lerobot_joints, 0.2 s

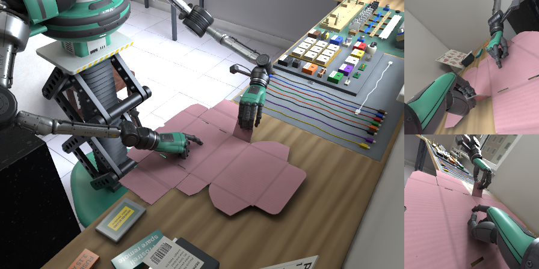R joints 44 49 -81 100 46 -13 13, 437 -48 743, 12 30 -95, 63 71 31, 0, tips 33 78 94, 30 117 118, 5 41 64, -10 37 59, -22 38 54. L joints 38 31 -32 66 102 -63 -86, 555 136 809, 17 -39 -91, -18 89 -41, 0, tips 12 -39 123, 21 -51 124, 4 -55 123, -13 -58 120, -27 -53 109. Torso joints 278. Base. Camera 942 -649 1535, -43 61 -67, 81 59 2
{"right_j1.pos": 44.3, "right_j2.pos": 48.9, "right_j3.pos": -80.5, "right_j4.pos": 99.5, "right_j5.pos": 46.5, "right_j6.pos": -12.5, "right_j7.pos": 12.5, "right_grip.pos": 0, "right_thumb_x.pos": 32.8, "right_thumb_y.pos": 78.3, "right_thumb_z.pos": 93.9, "right_index_x.pos": 30.2, "right_index_y.pos": 116.7, "right_index_z.pos": 118.0, "right_middle_x.pos": 5.4, "right_middle_y.pos": 40.5, "right_middle_z.pos": 64.1, "right_ring_x.pos": -9.8, "right_ring_y.pos": 37.4, "right_ring_z.pos": 58.9, "right_little_x.pos": -22.2, "right_little_y.pos": 37.8, "right_little_z.pos": 54.2, "left_j1.pos": 38.1, "left_j2.pos": 30.8, "left_j3.pos": -32.5, "left_j4.pos": 65.5, "left_j5.pos": 101.8, "left_j6.pos": -62.8, "left_j7.pos": -86.3, "left_grip.pos": 0, "left_thumb_x.pos": 11.6, "left_thumb_y.pos": -39.4, "left_thumb_z.pos": 122.7, "left_index_x.pos": 20.6, "left_index_y.pos": -50.8, "left_index_z.pos": 123.6, "left_middle_x.pos": 4.2, "left_middle_y.pos": -54.9, "left_middle_z.pos": 123.4, "left_ring_x.pos": -12.8, "left_ring_y.pos": -58.4, "left_ring_z.pos": 120.5, "left_little_x.pos": -27.5, "left_little_y.pos": -52.8, "left_little_z.pos": 109.3, "t1.pos": 278.4, "forward.pos": 0.0, "left.pos": 0.0, "turn_left.pos": 0.0}

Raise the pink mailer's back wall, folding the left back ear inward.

{"right_j1.pos": 43.9, "right_j2.pos": 47.5, "right_j3.pos": -80.5, "right_j4.pos": 98.3, "right_j5.pos": 45.5, "right_j6.pos": -15.7, "right_j7.pos": 12.9, "right_grip.pos": 0, "right_thumb_x.pos": 32.8, "right_thumb_y.pos": 74.3, "right_thumb_z.pos": 98.9, "right_index_x.pos": 26.2, "right_index_y.pos": 96.7, "right_index_z.pos": 125.0, "right_middle_x.pos": 5.4, "right_middle_y.pos": 40.5, "right_middle_z.pos": 64.0, "right_ring_x.pos": -9.8, "right_ring_y.pos": 37.5, "right_ring_z.pos": 58.8, "right_little_x.pos": -22.1, "right_little_y.pos": 37.8, "right_little_z.pos": 54.1, "left_j1.pos": 37.8, "left_j2.pos": 33.8, "left_j3.pos": -35.9, "left_j4.pos": 74.7, "left_j5.pos": 94.8, "left_j6.pos": -60.2, "left_j7.pos": -82.9, "left_grip.pos": 0, "left_thumb_x.pos": 19.5, "left_thumb_y.pos": -59.1, "left_thumb_z.pos": 114.7, "left_index_x.pos": 19.6, "left_index_y.pos": -41.9, "left_index_z.pos": 120.6, "left_middle_x.pos": 4.7, "left_middle_y.pos": -49.3, "left_middle_z.pos": 120.9, "left_ring_x.pos": -12.5, "left_ring_y.pos": -55.8, "left_ring_z.pos": 119.8, "left_little_x.pos": -27.4, "left_little_y.pos": -52.7, "left_little_z.pos": 109.3, "t1.pos": 277.8, "forward.pos": -0.2, "left.pos": 0.0, "turn_left.pos": 0.0}
